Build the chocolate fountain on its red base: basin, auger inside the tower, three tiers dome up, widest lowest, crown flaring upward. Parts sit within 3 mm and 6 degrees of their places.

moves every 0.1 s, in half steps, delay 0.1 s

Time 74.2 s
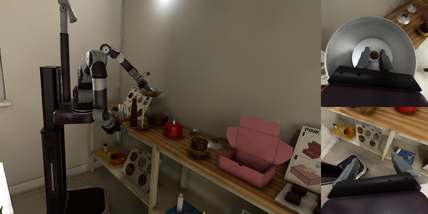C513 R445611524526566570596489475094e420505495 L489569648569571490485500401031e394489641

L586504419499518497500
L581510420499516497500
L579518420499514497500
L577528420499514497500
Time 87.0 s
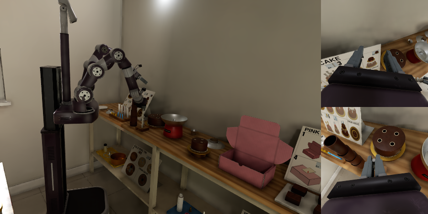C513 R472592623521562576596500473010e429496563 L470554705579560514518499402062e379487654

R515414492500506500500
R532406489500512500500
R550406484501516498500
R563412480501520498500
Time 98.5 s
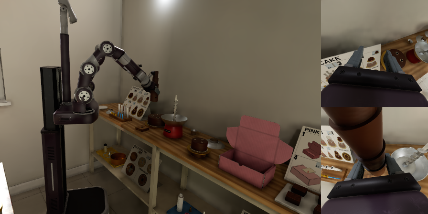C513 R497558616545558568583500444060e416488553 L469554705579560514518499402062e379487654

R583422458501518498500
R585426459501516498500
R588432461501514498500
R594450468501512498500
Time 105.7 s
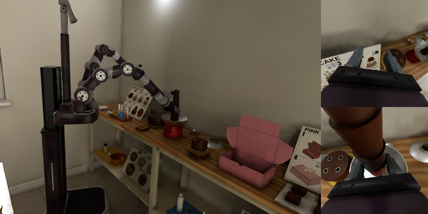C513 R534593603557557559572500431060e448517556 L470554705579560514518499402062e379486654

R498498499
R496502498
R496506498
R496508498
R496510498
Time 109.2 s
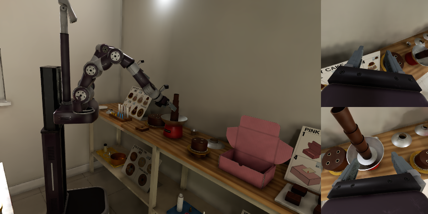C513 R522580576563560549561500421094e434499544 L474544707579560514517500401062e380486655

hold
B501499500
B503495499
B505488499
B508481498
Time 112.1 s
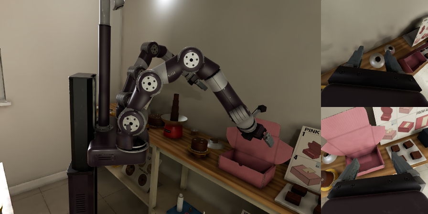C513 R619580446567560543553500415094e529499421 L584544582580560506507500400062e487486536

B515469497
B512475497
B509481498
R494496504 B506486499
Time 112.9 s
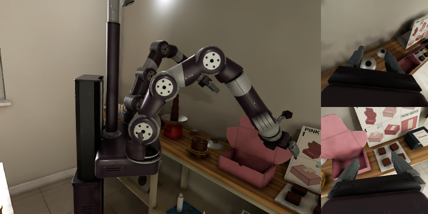C513 R629580431568560542552500415094e537499409 L595544567580560505506500400062e497486525

hold
hold
hold
hold
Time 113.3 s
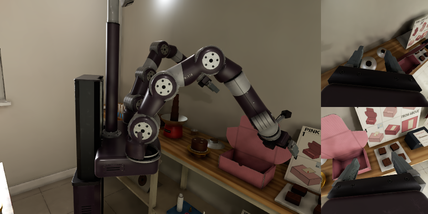C513 R629580431568560542552500415094e538499409 L595544567580560505506500400062e497486525

hold
L498528499500500500530
L500558496
L498584495501502498500
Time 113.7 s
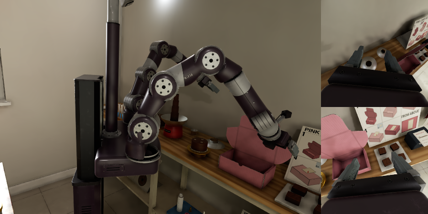C513 R629580431568560542552500415094e538499409 L595548567580560505506500400086e498487526

L495596497
L492602503
L490606502499500497500
L490604502
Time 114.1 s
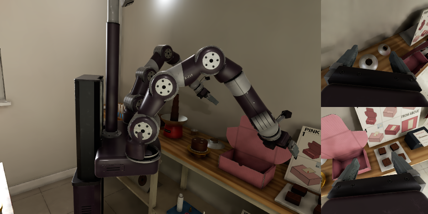C513 R629580431568560542552500415094e538499409 L595568567580560504505500400092e505494532

L489606504501500498500
L491602505501500498500
L492602503501500498500
L495602502
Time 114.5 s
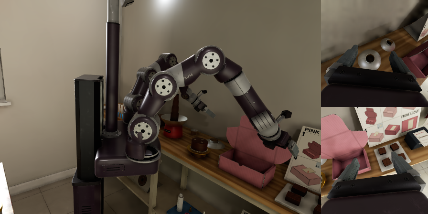C513 R629580431568560542552500415094e538499409 L593591568581559504505500400092e512505539

L496602503501500498500
L501598503501502498500
L505588503
L509564500501500498500
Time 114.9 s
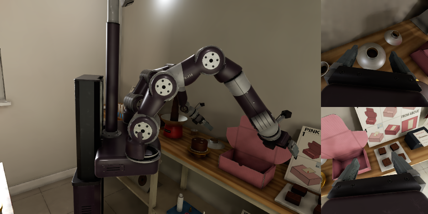C513 R629580431568560542552500415094e537499409 L593612568581558503504500400092e519521545

L509540500
L507516499
L503506499
L501500498
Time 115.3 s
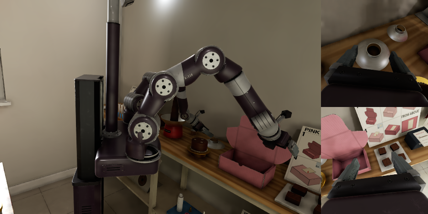C513 R629580431568560542552500415094e537499409 L595620569582558503504500400092e521526546

hold
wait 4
L497496501
hold
hold
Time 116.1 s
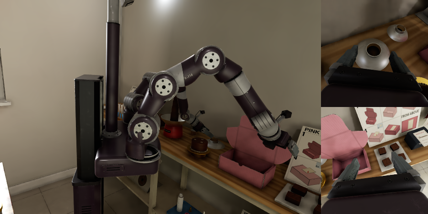C513 R629580431568560542552500415094e537499409 L595620569582558503504500400092e521526546

hold
L518516500
L538536501498502499500
L545546500
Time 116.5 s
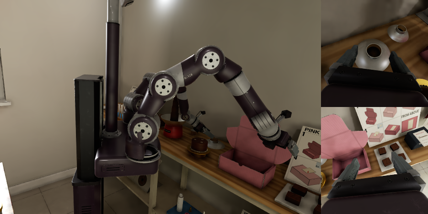C513 R629580431568560542552500415094e537499409 L599624569582557503503500400092e524531547

L538544499
L525530499
L512516499
L504506500
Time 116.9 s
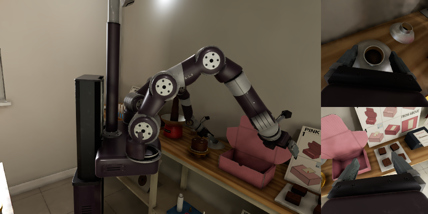C513 R629580431568560542552500415094e537499409 L605631569582557502503499400092e528539547

hold
hold
hold
L499498497501500498460
L499496497501500498460
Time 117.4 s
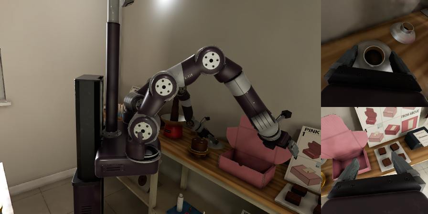C513 R629580431568560542552500415094e537499409 L606631569582557502503500400083e528539547

L498496499500500500460
L496500498500500500460
L496500498500500500490
L498498499500500500490
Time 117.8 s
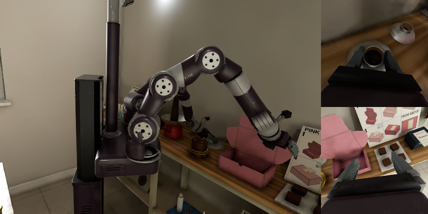C513 R629580431568560542552500415094e537499409 L606631569582557502503500400059e528539547

L498498499500500500490
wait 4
L490468502500498500500
L482436505
L470408512500498500500
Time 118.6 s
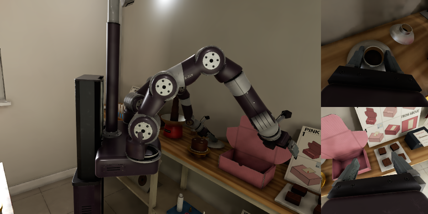C513 R629580432568560542552500415094e537499409 L604625570582557503504500400059e526534546

L458398517500496500500
L453396519500494500500
L449394522500492500500
L448396524500492500500
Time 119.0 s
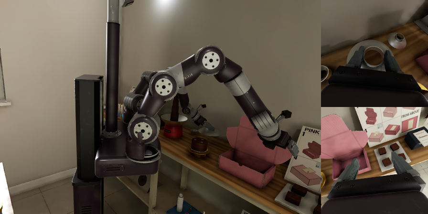C513 R629580431568560542552500415094e537499409 L595605574582557507509500400059e516515544

L447398523500490500500
L447398523500488500500
L446398525500488500500
L444398524500488500500
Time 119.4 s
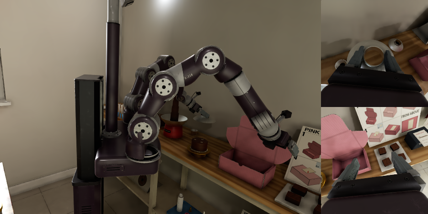C513 R629580431568560542552500415094e538499409 L584584579581557514517500401059e504500538

L443398526500486500500
L444398528500484500500
L444400528499484502500
L444400528500484500500
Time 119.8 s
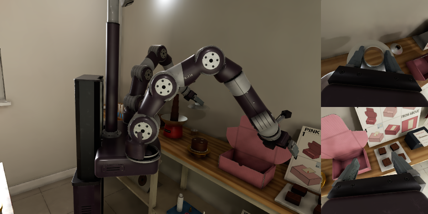C513 R629580431568560542552500415094e538499409 L573564585579557522527500404059e491488530

L442400532500482500500
L436408540500480500500
L426420546500476500500
L412446548500474500500
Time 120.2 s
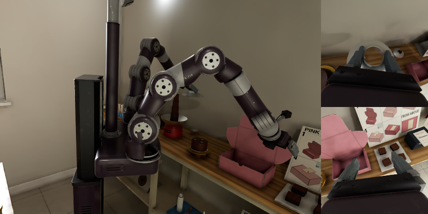C513 R629580431568560542552500415094e538499409 L560546593575557533540500409058e482482522

L399470547500476500500
L394492544500478500500
L401506539500482500500
L423516529502486501500
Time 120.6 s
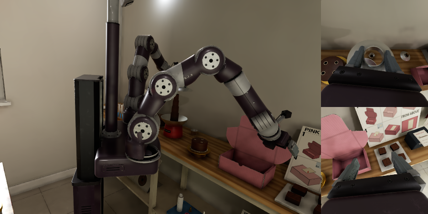C513 R629580431568560542552500415094e538499409 L542543602570557543553499415058e477481519

L452518517
L477514507499496502500
L488508501
L496502500
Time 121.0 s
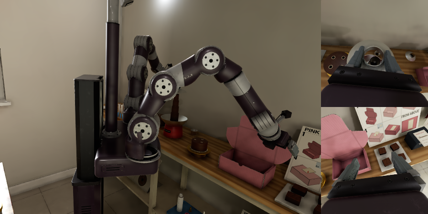C513 R629580431568560542552500415094e538499409 L534546605568557546557500418058e475481520

hold
hold
hold
L503500490
L507502481
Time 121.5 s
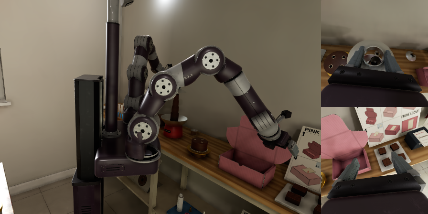C513 R629580431568560542552500415094e538499409 L534547605568557546557500418058e475481520

L506502483
L503500488
hold
hold
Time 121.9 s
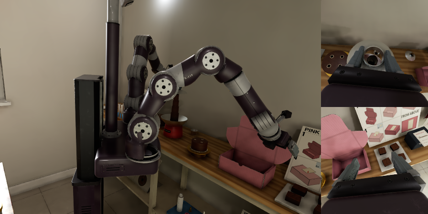C513 R629580431568560542552500415094e538499409 L535547602568557546557500418058e475481519

hold
L498514499
L498532499501500498500
L496548498
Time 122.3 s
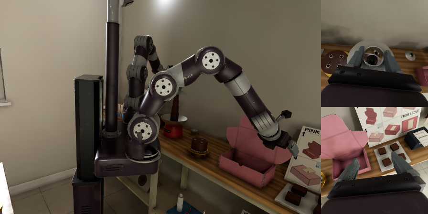C513 R629580431568560542552500415094e538499409 L535551603568557546557500418058e475482521

L496558498503500499500
L496564498e509516536
L496564498501500498500e515518538
L496564498e514518540
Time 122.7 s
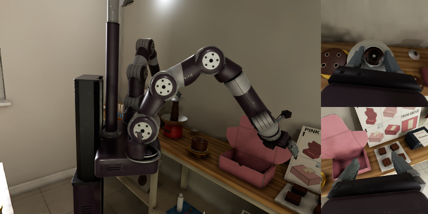C513 R629580431568560542552500415094e538499409 L535564603568556547556500417058e478485527

L496562498
L498546499
L496530498
L497516496
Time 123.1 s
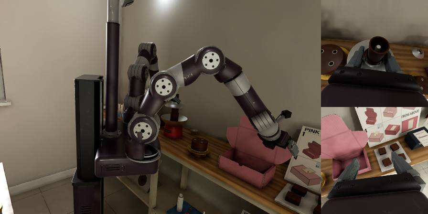C513 R629580432568560542552500415094e538499409 L535575603569556547556500417058e480489534

L497508496
hold
hold
hold
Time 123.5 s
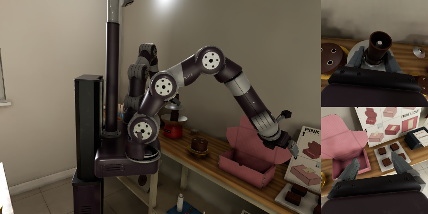C513 R629580431568560542552500415094e538499409 L535576602569556547556500417058e480490535

L498498499
L501500498
L501504498
L499508497
L496508498
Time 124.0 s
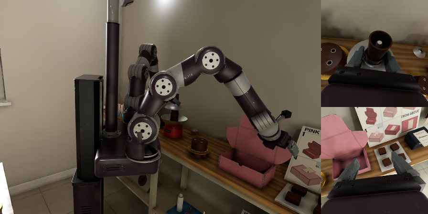C513 R629580431568560542552500415094e538499409 L535577602569556547556500417058e481490536

L496508498
L498510499
L499510497
L499510497
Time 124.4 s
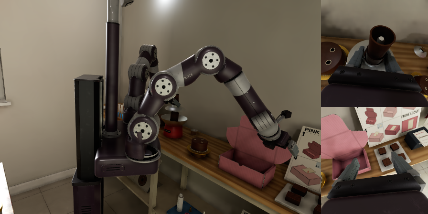C513 R629580431568560542552500415094e538499409 L535580602569556547556500417058e481491537

L498510499
L498510499
L498510499
L498508499
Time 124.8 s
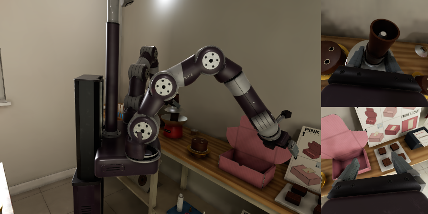C513 R629580431568560542552500415094e538499409 L535582602569556547556500417058e482493538

L498508499
L496508498
L496510498
L498510499
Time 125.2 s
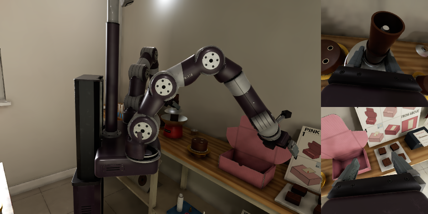C513 R629580431568560542552500415094e538499409 L535585602569556547556500417058e482494540

L499510497
L499510497
L498510499
L498510499
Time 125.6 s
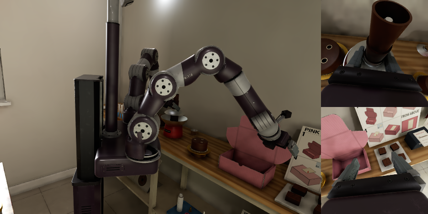C513 R629580431568560542552500415094e538499409 L535587602569556547556500417058e483495541

L498508499
L498508499
L498508499
hold
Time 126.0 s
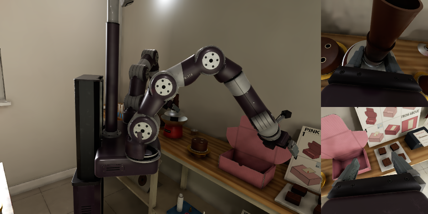C513 R629580431568560542552500415094e538499409 L535589603569556547556500417058e483497543

hold
L497500496500498500533
hold
hold
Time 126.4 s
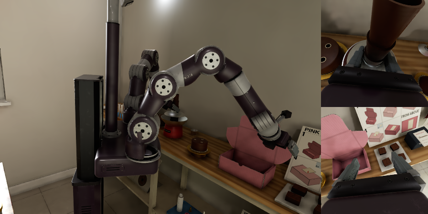C513 R629580431568560542552500415094e538499409 L535590602568556547557500418089e483497543

hold
L498498499
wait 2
L477482484500502500494
L457466466
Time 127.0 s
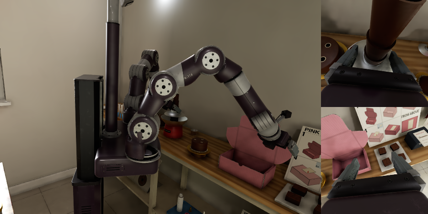C513 R629580432568560542552500415094e538499409 L535590602568556547557500418089e484497543

L449458440500502500500
L460460418500502500500
L486470402500508500500
L517482397500514500500
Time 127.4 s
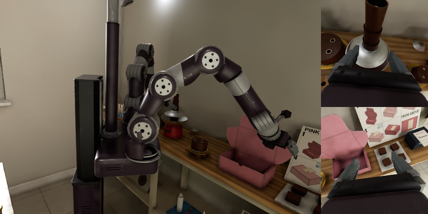C513 R629580431568560542552500415094e538499409 L526581586570555546555500416085e476489528

L555498409500522500500
L581514426498530499500
L594524439498536499500
L598528450499540497500
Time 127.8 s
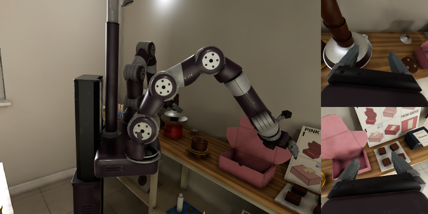C513 R629580431568560542552500415094e538499409 L540583570577555532538501408085e481489525

L600530455499540497500
L601532458499538497500
L602530460501534498500
L602532463501532498500
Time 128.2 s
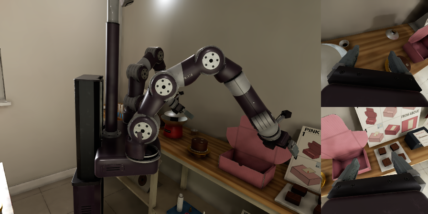C513 R629580431568560542552500415094e538499409 L562590561583555511513500401085e493496532

L601532467499530497500
L602534469499528497500
L602534469499524497500
L599534470501522498500
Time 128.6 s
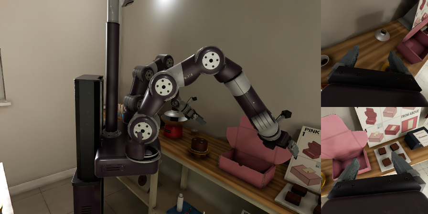C513 R629580431568560542552500415094e538499409 L583597555584554494493500400085e508505537

L600532469501520498500
L599532470499518497500
L600534473499514497500
L600536473501512498500
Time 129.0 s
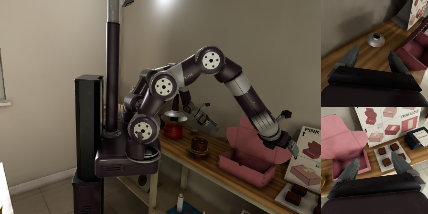C513 R629580431568560542552500415094e538499409 L604605549583554483480499402085e522517538

L598534472501512498500
L597536474501510498500
L592540476501508498500
L580542477501506498500
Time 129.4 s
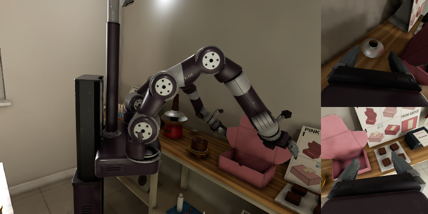C513 R629580431568560542552500415094e537499409 L625613543581554477472500404085e534532536

L558536482
L535526488
L516514494
L506506496
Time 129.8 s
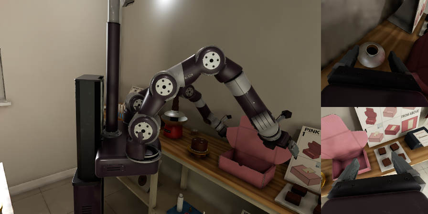C513 R629580431568560542552500415094e537499409 L634619540581554475471500404085e539541535

hold
hold
L498500499
hold
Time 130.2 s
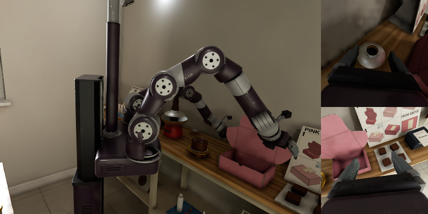C513 R629580431568560542552500415094e537499409 L635620540581553476471500404085e540543534

hold
hold
L517516497498500499500
L536536495
L542548492
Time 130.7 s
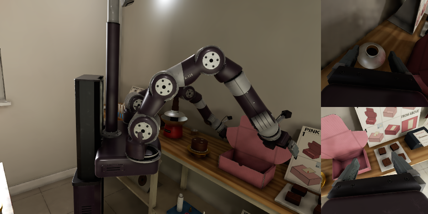C513 R629580431568560542552500415094e537499409 L637623540581553475471499404085e541549534

L537544492501500498500
L525530494
L512518497
L504506497
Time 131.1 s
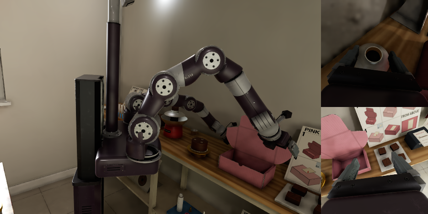C513 R629580431568560542552500415094e537499409 L644631539581553475471500404085e543562533

hold
hold
hold
L498498499500500500460
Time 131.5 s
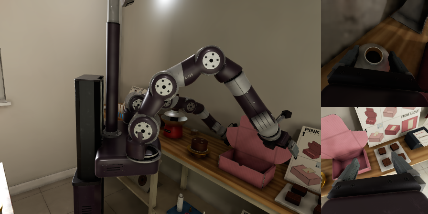C513 R629580431568560542552500415094e537499409 L645632538581553475471500404085e543562533

L498498499500500500460
L496498498500500500460
L496500500500500500490
L496500500500500500490
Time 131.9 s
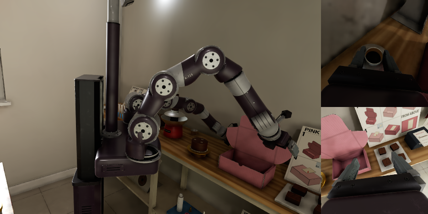C513 R629580431568560542552500415094e537499409 L645631538581553475471500404051e543562533

L496500500500500500490
hold
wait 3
L484474501
L468448507500498500500
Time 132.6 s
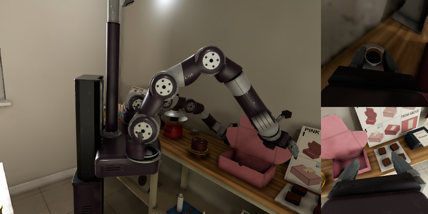C513 R629580431568560542552500415094e537499409 L645631538581553475471500404051e543562533

L444432515500496500500
L418436518499496502500
Re504504502 L405442522499494502500e463394517
L404448524500494500500
